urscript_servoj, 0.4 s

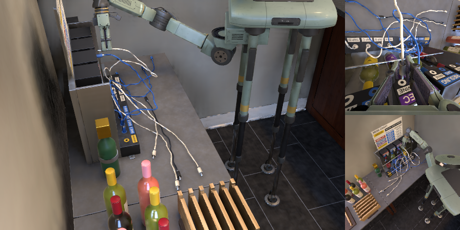R joints 16 110 -61 52 113 -112 31, 773 206 1121, -11 39 -91, -34 85 40, 14. Torso joints 582. Base. Camera 290 1692 1924, 10 -78 -62, -99 -10 -3
servoj([0.2719, 1.9264, -1.0711, 0.9026, 1.9692, -1.9540, 0.5406])
rq_move(225)
set_torso([0.582])
set_base([0.000, 0.000, 0.0000])

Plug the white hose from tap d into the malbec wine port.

servoj([0.2701, 1.9272, -1.0716, 0.9005, 1.9686, -1.9542, 0.5403])
rq_move(255)
set_base([0.000, 0.000, -0.0001])
